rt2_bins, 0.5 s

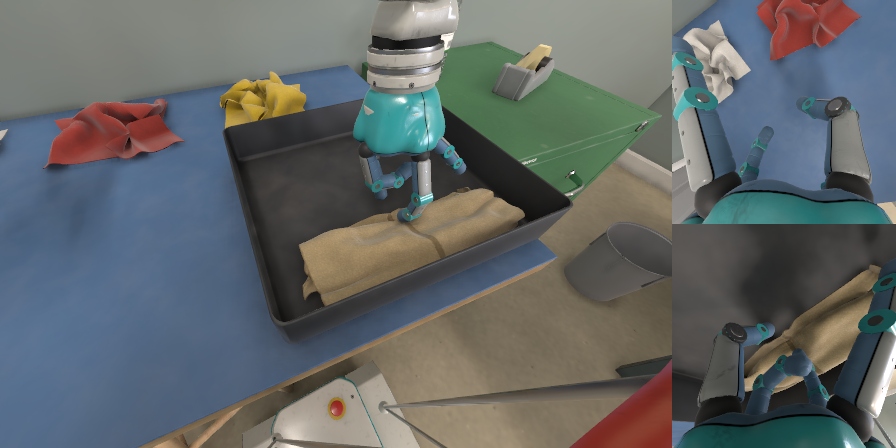R 305 -185 31, -19 0 -98, -98 1 19, 33, tips 0 -23 123, 98 0 106, 0 23 123, 17 0 79. L 481 221 158, 48 -1 -88, 25 -96 15, 40, tips 0 27 123, 96 0 108, 0 -27 123, -96 0 108. Base. Head -26 52. Camera 144 -33 253, 56 -27 -78, -44 -90 0

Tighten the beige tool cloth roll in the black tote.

0 135 128 140 128 128 128 189 128 128 128 128 128 128 128 128 128 128 128 128 128 128 128 128 128 128 173 128 128 128 128 128 128 128 128 128 128 128 128 128 128 128 128 128
